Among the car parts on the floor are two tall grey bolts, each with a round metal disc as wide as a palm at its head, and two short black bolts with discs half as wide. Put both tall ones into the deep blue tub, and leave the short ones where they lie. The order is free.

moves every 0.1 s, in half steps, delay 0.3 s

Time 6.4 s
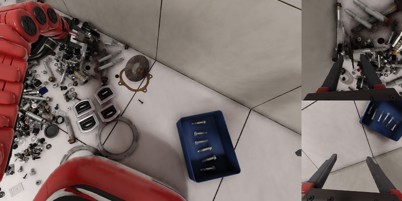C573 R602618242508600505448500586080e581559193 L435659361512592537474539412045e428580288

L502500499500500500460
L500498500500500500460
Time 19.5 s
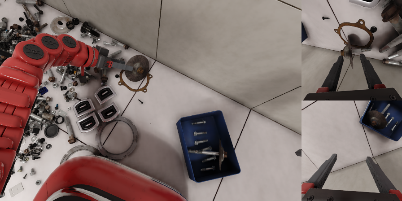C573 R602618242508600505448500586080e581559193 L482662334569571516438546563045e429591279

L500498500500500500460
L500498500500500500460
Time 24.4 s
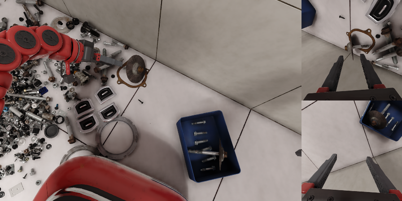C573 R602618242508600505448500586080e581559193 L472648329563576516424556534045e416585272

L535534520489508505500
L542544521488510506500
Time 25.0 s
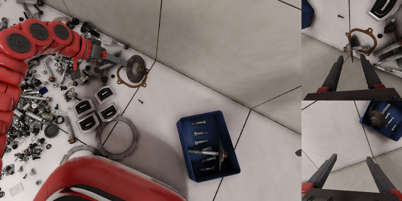C573 R602618242508600505448500586080e581559193 L476654332562578510424556534045e423585278

L523524502
hold
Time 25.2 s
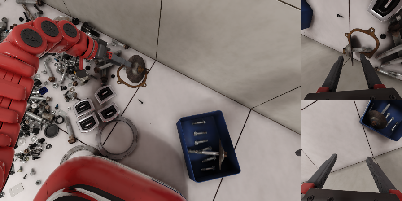C573 R602618242508600505448500586080e581559193 L480657333561579507424556534045e429585282

hold
L499500498501500502460
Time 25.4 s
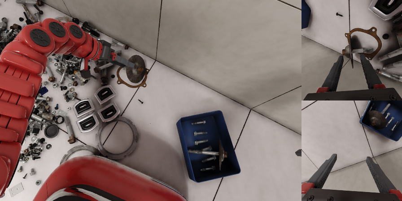C573 R602618242508600505448500586080e581559193 L482660334561579507424556534045e433585284

L497500499501500502460
L498498501500500500460
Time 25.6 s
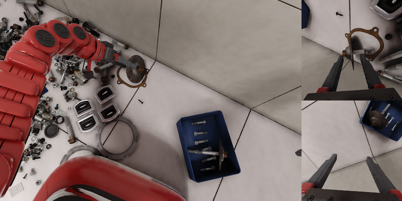C573 R602618242508600505448500586080e581559193 L484661333561579507424556534045e435586284

hold
hold
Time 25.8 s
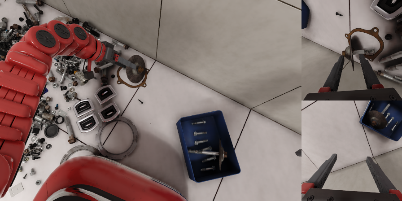C573 R602618242508600505448500586080e581559193 L484661333561579507424555534034e435586284

L500498500
hold
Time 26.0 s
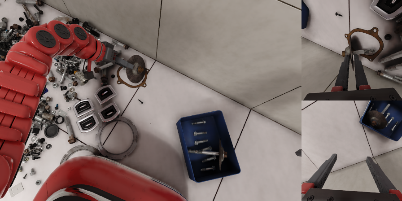C573 R602618242508600505448500586080e581559193 L484662333561579507424555534005e435586284

hold
L498482501
L500464500
L502440499
L508422494500502500500
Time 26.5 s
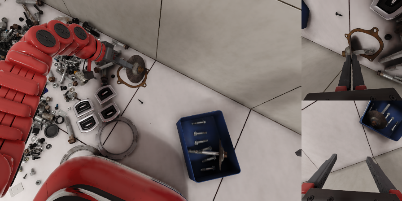C573 R602618242508600505448500586080e581559193 L484662333561579507424555534003e435586284

L519404484497504499500e470462493
L529394474496506500500
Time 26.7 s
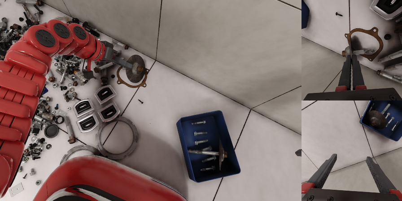C573 R602618242508600505448500586080e581559193 L483660334560580507423555534003e434586284

L546390459492508502500
L565392442490512503500
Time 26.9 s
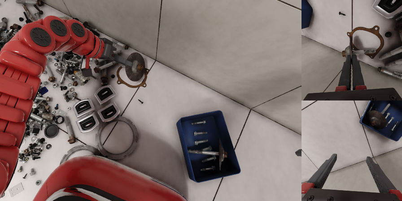C573 R602618242508600505448500586080e581559193 L484656333560580507423555534003e432584283

L581412425490512503500
L595436414490512503500
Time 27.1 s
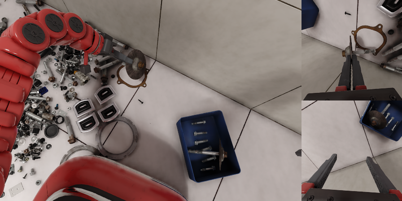C573 R602618242508600505448500586080e581559193 L485648332559580506423554534003e429581282

L606462404490512503500
L611478401488512504500
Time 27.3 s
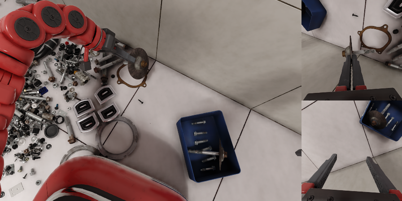C573 R602618242508600505448500586080e581559193 L489640328558581503423554534003e428577282

L610486399488512504500
L613488400490512503500e570504492
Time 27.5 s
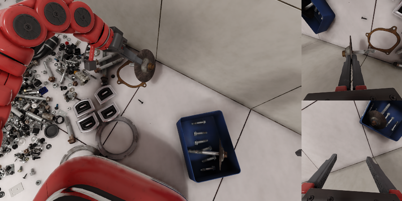C573 R602618242508600505448500586080e581559193 L495635323557582499423554535003e429575282

L612490398490512503500e575506489
L610492399490512503500e580504489
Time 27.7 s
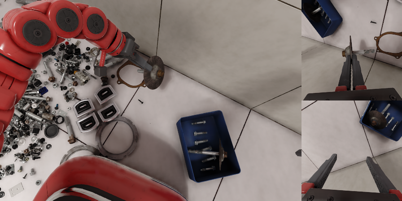C573 R602618242508600505448500586080e581559193 L503633315556583495424554536003e433575281

L612490398490512503500e588506487
L612490398490510503500e591506485
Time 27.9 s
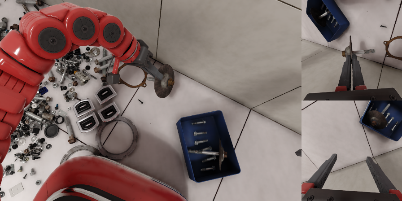C573 R602618242508600505448500586080e581559193 L512633308555583491424554537003e438575280

L612490398490510503500e597506483
L610492399490510503500
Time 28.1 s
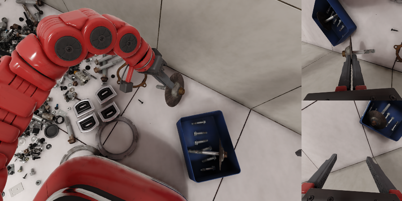C573 R602618242508600505448500586080e581559193 L520632300553584487425554538003e444575279

L602492408490510503500
L591492418492510502500
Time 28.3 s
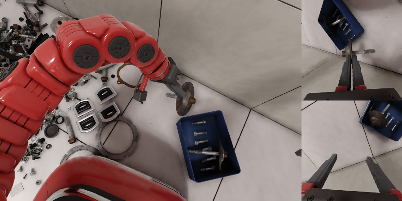C573 R602618242508600505448500586080e581559193 L529632293552584484425554539003e451576278

L572492434492508502500
L553492453
